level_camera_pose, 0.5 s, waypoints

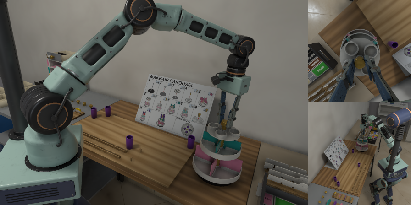R 293 383 731, 0 100 0, -60 0 80, 28. Base. Camera 639, 2 40 91, 100 -5 0
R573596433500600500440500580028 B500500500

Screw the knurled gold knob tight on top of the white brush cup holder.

R573596433500600500457500590001
